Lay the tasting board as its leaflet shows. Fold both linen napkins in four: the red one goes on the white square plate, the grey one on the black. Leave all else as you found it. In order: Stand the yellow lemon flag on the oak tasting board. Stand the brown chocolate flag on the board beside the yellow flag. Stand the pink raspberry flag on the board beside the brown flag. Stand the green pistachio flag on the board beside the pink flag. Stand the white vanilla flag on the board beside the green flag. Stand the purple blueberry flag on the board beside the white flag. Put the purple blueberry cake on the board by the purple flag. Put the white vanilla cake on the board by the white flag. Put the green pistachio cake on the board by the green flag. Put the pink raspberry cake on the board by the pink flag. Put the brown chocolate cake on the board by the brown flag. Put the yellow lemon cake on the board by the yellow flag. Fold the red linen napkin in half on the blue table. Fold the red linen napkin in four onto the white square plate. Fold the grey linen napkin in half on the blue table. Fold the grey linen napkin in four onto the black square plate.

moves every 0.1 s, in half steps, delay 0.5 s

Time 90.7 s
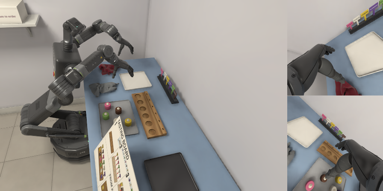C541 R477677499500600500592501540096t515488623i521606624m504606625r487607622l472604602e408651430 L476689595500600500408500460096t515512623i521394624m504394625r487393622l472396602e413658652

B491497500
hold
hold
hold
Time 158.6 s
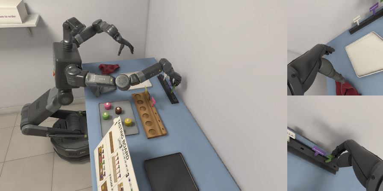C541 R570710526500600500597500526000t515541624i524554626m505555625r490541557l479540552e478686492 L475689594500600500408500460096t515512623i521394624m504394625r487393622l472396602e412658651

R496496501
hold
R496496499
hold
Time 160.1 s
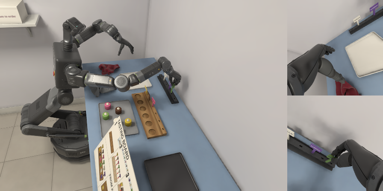C541 R567706520500600500597500526000t515540624i523554626m505555625r490543556l478542551e477685485 L475689594500600500408500460096t515512623i521394624m504394625r487393622l472396602e412658651

R456492427
R456494427
R457494431502500500500e460496439
R459494433
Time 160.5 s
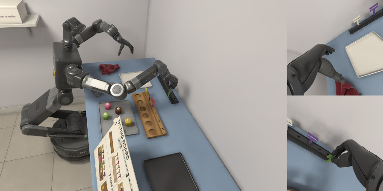C541 R560705508502600500597498525000t515540624i523554626m505555625r490543556l478542551e472690470 L475689594500600500408500460096t515512623i521394624m504394625r487393622l472396602e412658651

R459494437500500498500
R462494442500500498500
R467496446
R471494451
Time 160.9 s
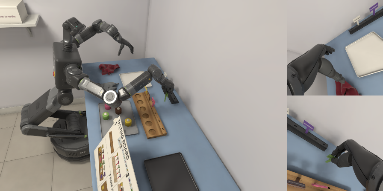C541 R552705492503600500597497524000t515540624i523554626m505555625r490543556l478542551e464692456 L475689594500600500408500460096t515512623i521394624m504394625r487393622l472396602e412658651

R475496461
R481502478500500500500
R485508492
R488512500
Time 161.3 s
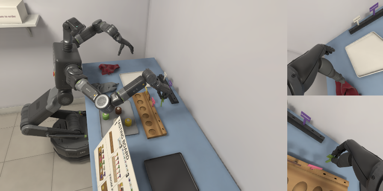C541 R544704479505600500597495524000t515540624i523554626m505555625r490543556l478542551e454692444 L475689594500600500408500460096t515512623i521394624m504394625r487393622l472396602e412658651

R488514500
R488514498
R488512500i498488495
R492506501
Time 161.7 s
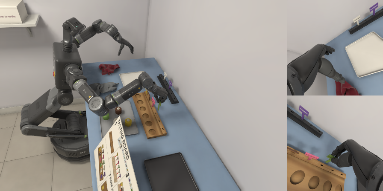C541 R539704471505600501597495524000t515540624i523554626m505555625r490543556l478542551e448691438 L475689594500600500408500460096t515512623i521394624m504394625r487393622l472396602e412658651

hold
hold
hold
hold
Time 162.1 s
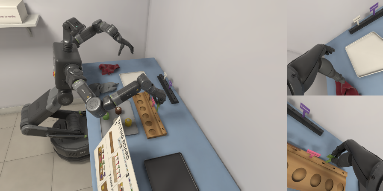C541 R537708470504600501597496524000t515540624i523554626m505555625r490543556l478542551e445691436 L475689595500600500408500460096t515512623i521394624m504394625r487393622l472396602e412658651

R496504502
R496512502
R496514502
R498508502m501492497
R498506502
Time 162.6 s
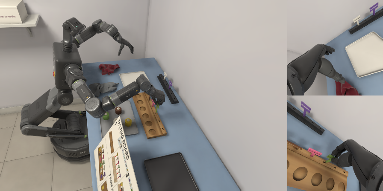C541 R536709470504600501597496524000t515540625i524553626m505555625r490543556l478542551e444691435 L475689594500600500408500460096t515512623i521394624m504394625r487393622l472396602e412658651

R498506500
R496504501
R496504501
hold
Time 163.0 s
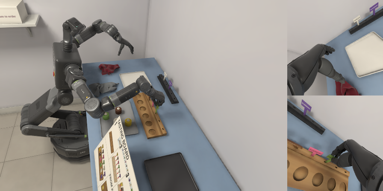C541 R536711470504600501597496524000t515540625i524553626m505555625r490543556l478542551e443691435 L475689594500600500408500460096t515512623i521394624m504394625r487393622l472396602e412658651

hold
hold
R498500500
R498504500
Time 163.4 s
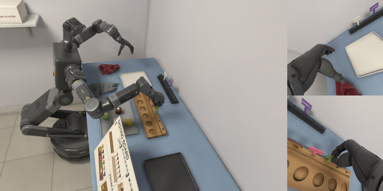C541 R536713470504600501597496524000t515540625i524553626m507555626r490543556l478542551e443691434 L475689594500600500408500460096t515512623i521394624m504394625r487393622l472396602e412658651

R498508500
R498508502t504520492i497489495m498491496
R496504502
hold
hold
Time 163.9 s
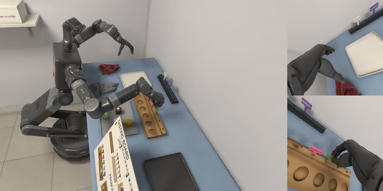C541 R536714470504600501597496524000t515540625i524553626m507555626r490543556l478542551e443691434 L475689594500600500408500460096t515512623i521394624m504394625r487393622l472396602e412658651

hold
hold
hold
R498496502
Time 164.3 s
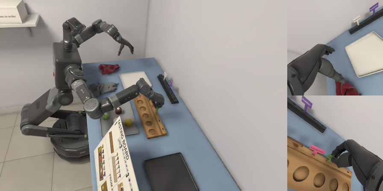C541 R536716470504600501597496524000t515540625i524553626m506555626r490543556l478542551e442691434 L475689594500600500408500460096t515512623i521394624m504394625r487393622l472396602e412658651

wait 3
Rt502511497i498494498m500495498
Rt499500500i500499500m500499500
Rt500499500i500501500m500501500
Rt500499500i500501500m500502500
Rt500499499i500502499m500503499
R498498500t500498500i500503500m500503500
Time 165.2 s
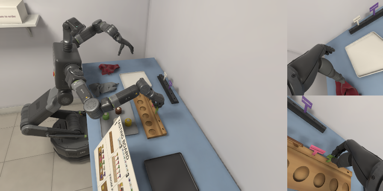C541 R536716470504600501597496524000t515540625i524553626m506555626r490543556l478542551e442691434 L475689594500600500408500460096t515512623i521394624m504394625r487393622l472396602e412658651

Rt500492500i500508500m500508500r500499502l501498502
Rt500489500i500511500m500510500r500498506l501497503
Rm500507500r500500505l500498505
Rr500499503
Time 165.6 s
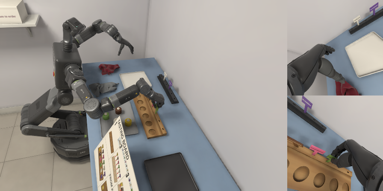C541 R536716471504600501597496524003t515538625i524555626m506557626r490543556l478542551e442691434 L475689594500600500408500460096t515512623i521394624m504394625r487393622l472396602e412658651

Rr500500502l501500503
Rr500500502l501500502
Rr500500502
Rr500500502l500500502
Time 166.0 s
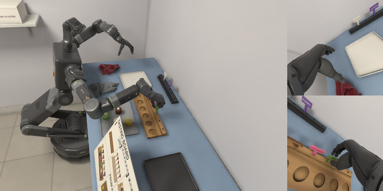C541 R536716470504600501597496524021t515529625i524564625m506566625r490541560l479539554e442691434 L475689594500600500408500460096t515512623i521394624m504394625r487393622l472396602e412658651

hold
Rr500499501
Rr500499501
hold
